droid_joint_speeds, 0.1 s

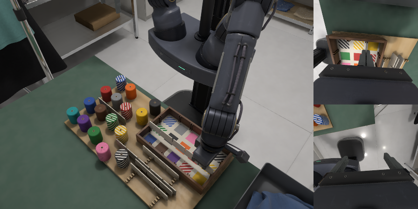R joints -10 -13 -13 121 -24 73 5, 281 -300 261, 0 0 -100, 0 -100 0, 110. L joints 12 37 -24 88 -4 48 66, 463 443 79, 0 0 -100, 100 9 0, 1. Torso joints 502. Base. Camera 806 611 780, -43 -49 -76, -75 66 -1

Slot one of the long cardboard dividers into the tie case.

[0.00, 0.00, 0.00, 0.00, 0.00, 0.00, 0.00, 0.00, 0.05, 0.10, 0.02, 0.01, 0.03, -0.11, -0.02, 1.00, 0.000, 0.000, 0.000, 0.00]
